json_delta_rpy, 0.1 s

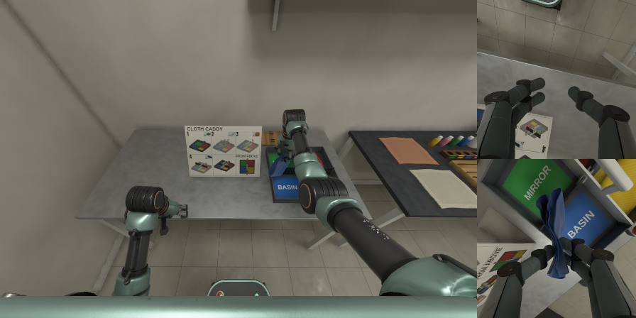R 667 -222 1000, 4 -4 -100, -71 -70 0, 2, tips 0 -10 145, 12 10 147, -12 9 146. L 382 250 972, 21 0 -98, -17 98 -4, 32, tips 0 25 145, 12 -24 146, -12 -24 147. Base. Head 0 49. Camera 132 0 1595, 66 0 -75, 0 -100 0

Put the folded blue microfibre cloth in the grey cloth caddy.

{"right": {"position": {"x": -0.4, "y": -0.5, "z": -1.6}, "rotation": {"roll": 0.8, "pitch": -0.7, "yaw": 0.0}, "grip": 0.00}}
